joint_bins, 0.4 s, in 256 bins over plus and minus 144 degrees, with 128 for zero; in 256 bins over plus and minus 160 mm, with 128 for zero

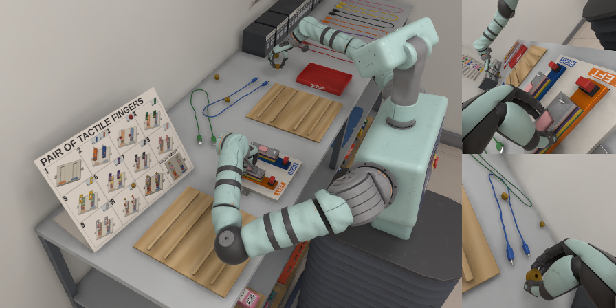R joints 55 70 -32 50 118 -72 -20, 609 -529 922, 3 1 -100, 93 37 3, 16, tips 13 25 104, 18 54 105, 3 54 105. L joints 56 47 -43 113 106 -80 -5, 434 56 903, 6 -7 -100, 2 100 -7, 31, tips 12 -17 105, 18 -60 105, 4 -60 105. Torso joints 216. Base. Camera 15 927 1847, 36 -64 -68, -87 -50 1

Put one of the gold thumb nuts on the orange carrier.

124 134 125 150 124 135 141 4 128 130 127 128 127 128 128 128 128 129 128 128 128 129 128 128 121 128 133 128 128 123 128 128 124 128 128 128 128 128
